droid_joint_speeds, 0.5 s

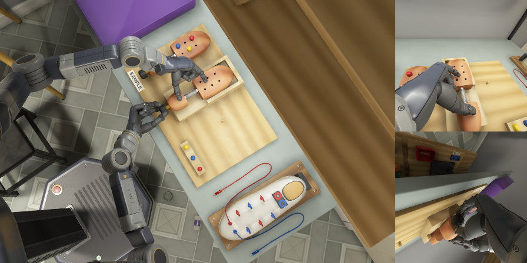R joints 17 30 -90 90 -23 -48 -49, 490 94 65, 99 -5 -15, -4 84 -54, 24, tips 15 27 125, 25 67 126, 6 65 125, -10 41 57, -22 41 51. L joints 40 48 -66 74 62 -50 34, 610 94 101, -3 -66 -75, -100 -4 8, 61, tips 19 5 124, 15 -97 125, 6 -44 74, -10 -40 66, -21 -39 60. Torso joints 574. Base. Camera 421 -196 1329, 10 13 -99, 83 -56 1

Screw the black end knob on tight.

[0.18, -0.20, 0.00, -0.02, -0.31, 0.30, 0.29, 0.90, 0.000, -0.005, 0.002, 0.000, 0.002, 0.000, 0.000, 0.003, 0.000, -0.001, 0.002, 0.003, -0.002, 0.002, 0.000, 0.00, 0.00, 0.00, 0.00, 0.00, 0.00, 0.00, 0.52, 0.000, 0.000, 0.000, 0.000, 0.000, 0.000, 0.000, 0.000, 0.000, 0.000, 0.000, 0.000, 0.000, 0.000, 0.000, 0.000, 0.000, 0.000, 0.000]
